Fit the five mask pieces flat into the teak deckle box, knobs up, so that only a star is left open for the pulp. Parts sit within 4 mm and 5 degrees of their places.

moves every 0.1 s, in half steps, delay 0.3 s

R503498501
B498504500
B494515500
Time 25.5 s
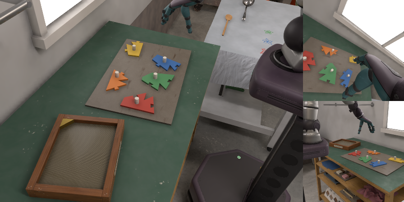C544 R531629493500600500416500554096t515488623i521606624m504606625r487607622l472604602e614520447

B489530500
B484543500
R499500490 B480550500
B480551500
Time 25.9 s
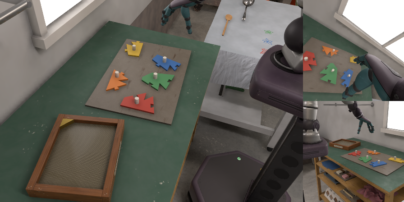C544 R530629488500600500416500554096t515488623i521606624m504606625r487607622l472604602e613520440

B482547500
B485539500
B490526500
B495512500
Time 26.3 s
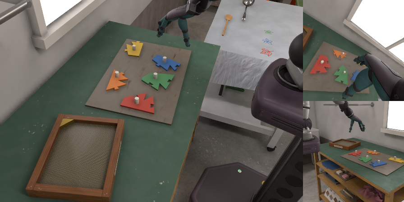C544 R525629464500600500416500554096t515488623i521606624m504606625r487607622l472604602e608520418

hold
hold
hold
hold
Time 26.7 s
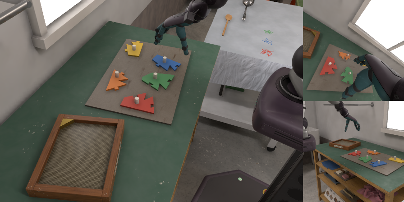C544 R524629457500600500416500554096t515488623i521606624m504606625r487607622l472604602e607520410

hold
hold
hold
hold
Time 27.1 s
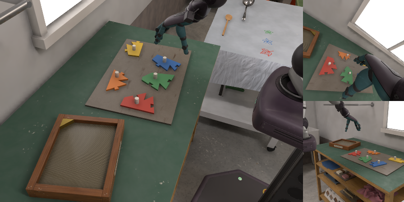C544 R524629457500600500416500554096t515488623i521606624m504606625r487607622l472604602e607520410

Rr500499500
Ri501500500m501500500r500482501l500495503
Ri502500500r501452490l503467506
Ri502500500m502500500r502438461l507440489
Rr502456449l507443460
Rl502471455
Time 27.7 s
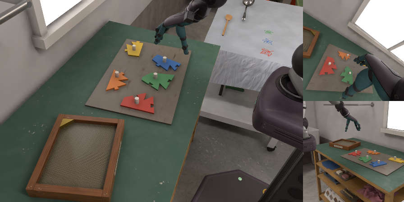C544 R524629457500600500416500554096t515488623i522605624m504606625r488595623l472601604e607520410

Rr501498481
Rl501501489
R503500501t500504501i501494501m500495500r500500495l501500495
R502504508t500512501i501485501m500488500
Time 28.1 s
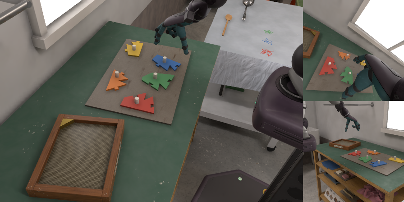C544 R524629457500600500416500554096t515488623i523606624m506606625r490540572l478538567e607520410

R504510518i500486501m500488500
R504518532t500513500i500489500m500488500
R504528547t500512500i500489500m500488500
R503538562t500513500i500489500m500488500
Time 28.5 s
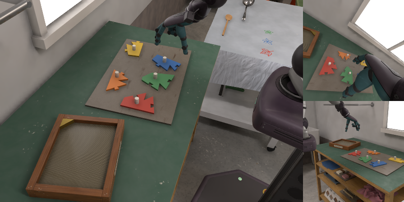C544 R524630457500600500416500554085t515496624i524594626m506598625r490540566l479539560e606520411

R505546574t500513500i500489500m500488500
R505550580t500512500i500488500m500488500
R506552584t500510500i500489500m500488500
R506552584t500509500i500494500m500495500
